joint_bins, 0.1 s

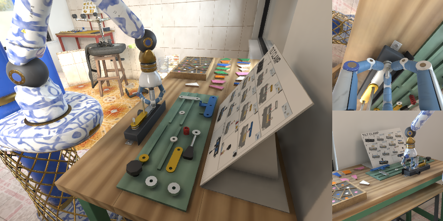R joints -19 25 14 117 -9 39 39, 405 205 894, 0 0 -100, 100 0 0, 19, tips 0 -18 132, 16 8 132, -15 8 132. Torso joints 521. Base. Camera 704 -356 1246, -34 79 -52, 93 36 -6

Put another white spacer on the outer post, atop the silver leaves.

128 128 128 128 128 128 128 50 128 126 128 130 129 128 126 129 128 128 128 128 128
